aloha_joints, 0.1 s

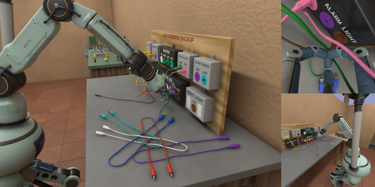R joints 9 29 96 66 13 0, 655 -52 71, 64 10 -76, 31 -94 14, 0, tips 0 -9 133, 6 3 131, -6 3 133. Torso joints 171. Base. Camera 319 -869 424, 22 91 -35, 97 -25 -4
[0.148, 0.501, 1.669, 1.153, 0.233, -0.003, 0.00, 0.000, -0.009, 0.133, 0.006, 0.003, 0.131, -0.006, 0.003, 0.133, 0.171, 0.000, 0.000, 0.000]

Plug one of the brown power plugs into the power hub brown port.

[0.149, 0.490, 1.687, 1.179, 0.231, -0.030, 0.06, 0.000, -0.016, 0.133, 0.013, 0.008, 0.132, -0.013, 0.007, 0.133, 0.171, 0.000, 0.000, 0.000]
